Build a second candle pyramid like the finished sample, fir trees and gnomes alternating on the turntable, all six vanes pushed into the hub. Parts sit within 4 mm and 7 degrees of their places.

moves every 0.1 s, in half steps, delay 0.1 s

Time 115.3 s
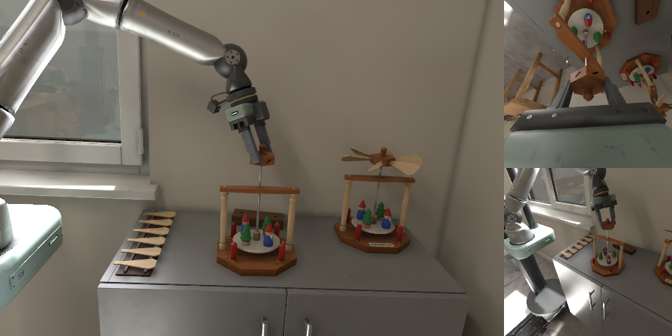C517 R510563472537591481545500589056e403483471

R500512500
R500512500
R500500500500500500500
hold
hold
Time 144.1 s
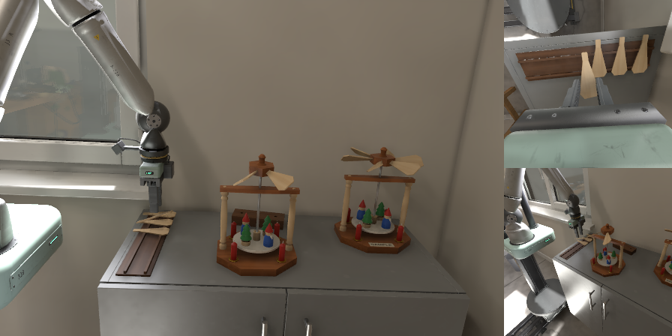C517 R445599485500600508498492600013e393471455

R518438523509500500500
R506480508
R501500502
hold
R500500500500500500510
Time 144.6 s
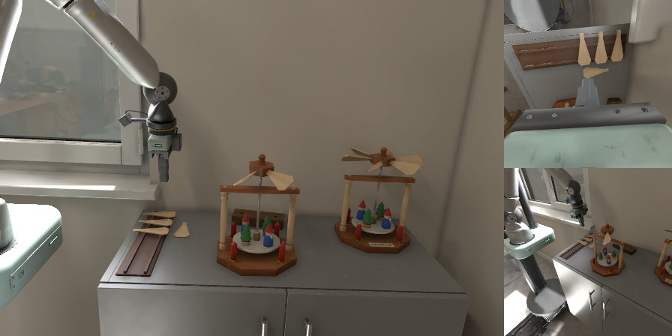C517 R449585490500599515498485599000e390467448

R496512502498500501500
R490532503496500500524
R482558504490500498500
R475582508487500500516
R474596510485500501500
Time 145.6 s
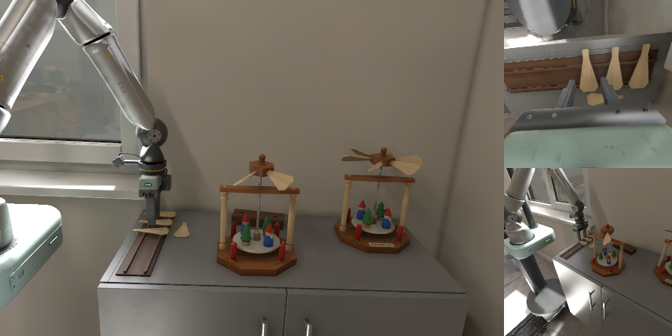C517 R441615493500600500498500600045e397480470

hold
hold
R500502500
R500514500
R500528500
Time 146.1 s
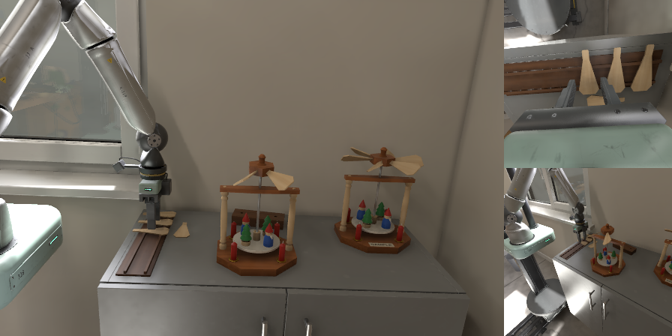C517 R441617493500600500498500600045e398481471

R500530500
R500524500
R500516500
hold
R500502500
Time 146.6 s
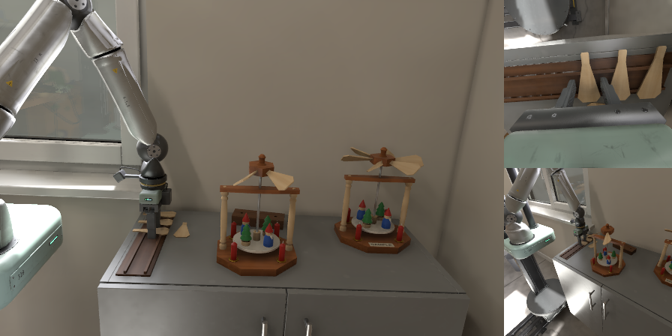C517 R441623493500600500498500600045e402485474

R500500500500500500460
R500500500500500500460
R500500500500500500465
hold
R500498500
R500482500
R501464502e476480487
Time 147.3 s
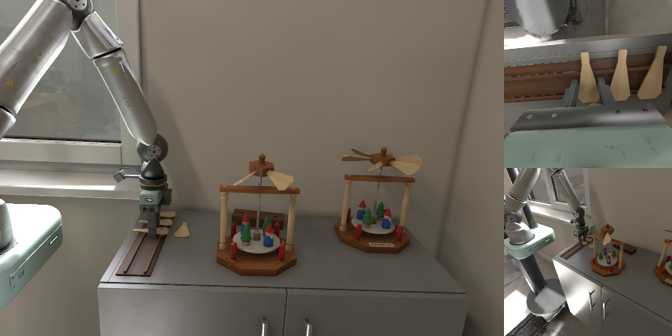C517 R441623493500600500498500600035e402485474

R507442510504500500500e470470475
R513426518507500501500
R520412523510500502500
R523406529512500501500
R527404532512500501500
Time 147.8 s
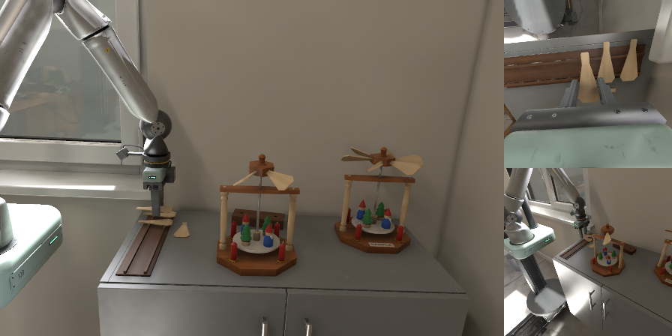C517 R444606496499600505498495600035e395477465

R527404532512500501500
R532406529513500500500
R539410525513500500500
R554418520514500502500
R569428513516498501500
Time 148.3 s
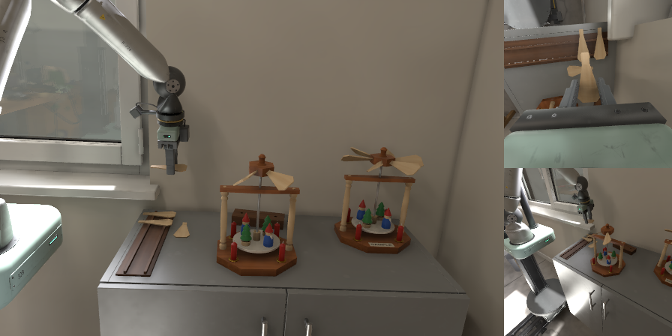C517 R452580504499599517497483598035e392469453

R582448504516498501500e530508501
R593466495515500499500e542516513
R599482489515500499500e553522512
R601494480513500500500
R601500480513500500500
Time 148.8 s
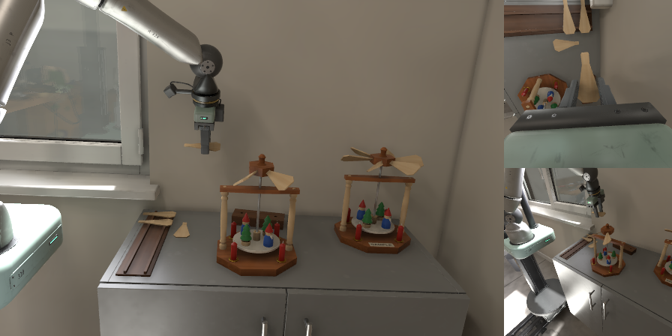C517 R476566505498595531497469595035e402472453

R601500480513500500500
R600498478513500500500
R599500480513500500500
R599500480513500500500
R600500478513502500500
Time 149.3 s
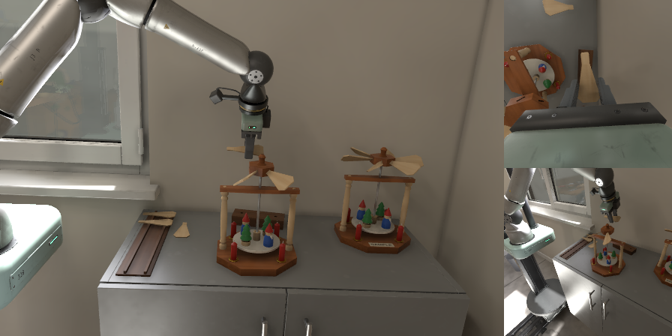C517 R504566499497590543497457590035e423483454

R598500472513500500500e576560487
R592504464513500500500
R579510448513500500500
R563516429513500500500
R540518423513500500500
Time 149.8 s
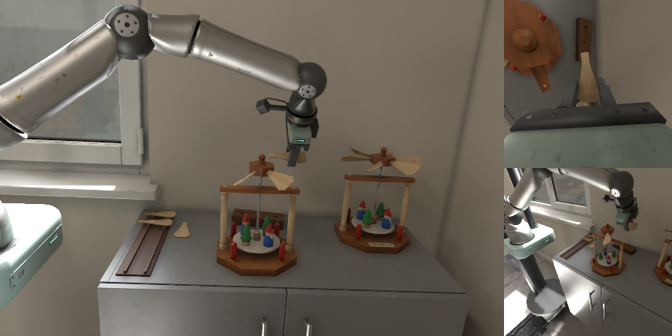C517 R530567489496585553497447584035e444499448

R519518429511500499500
R491510455506500499500
R472502485
R475498499
hold
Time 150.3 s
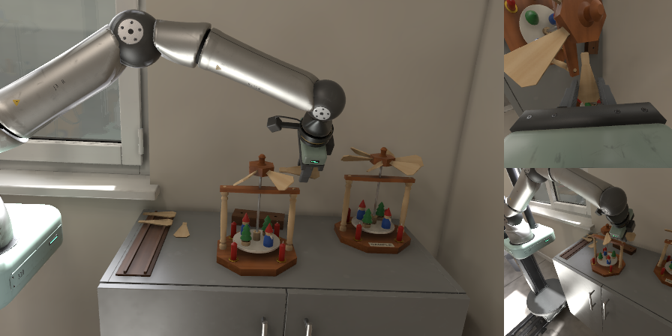C517 R532570475496580560497440580035e447500439

R500502500
hold
hold
R498500501
R494500501501500502500
R491500500
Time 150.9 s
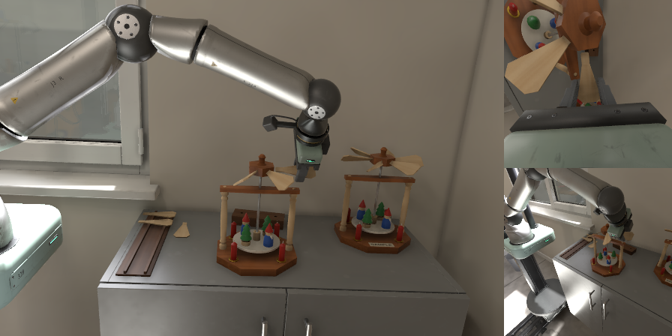C517 R531570475496580560497440580035e446499439

R493500499
R491500500
R489500501
hold
R497500499
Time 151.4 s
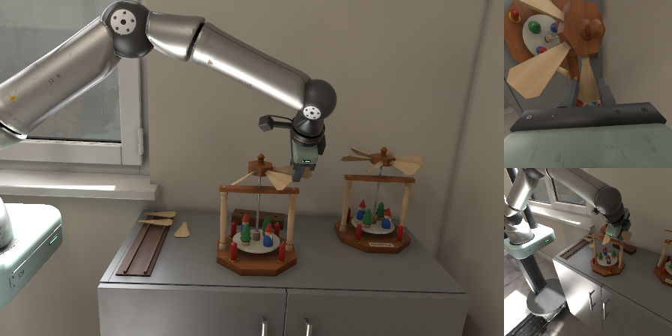C517 R528570475496580560497440580035e445497439

hold
hold
hold
R500498500
hold
R498500501
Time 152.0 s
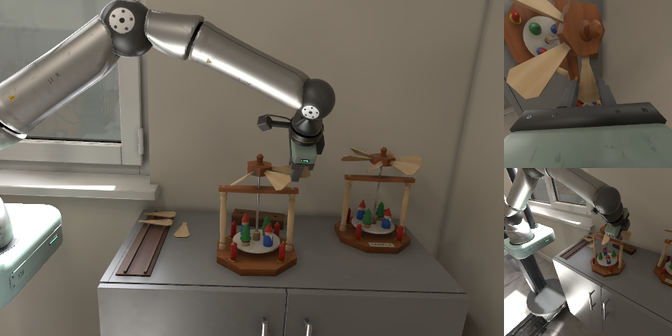C517 R528570475496580560497440580035e444496439

R497504499
hold
R500500500
R498498501
hold
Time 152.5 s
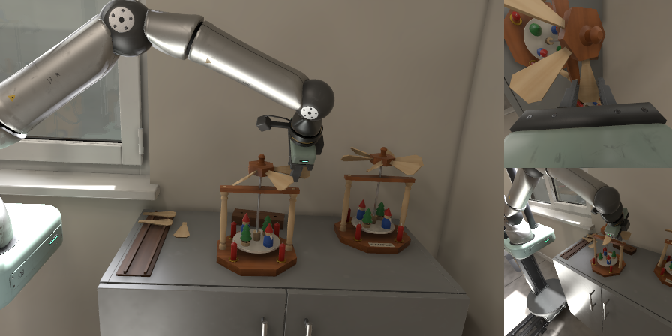C517 R528570475496580560497440580035e444496439

hold
hold
R497500499499502498500
R492500497
R490500498
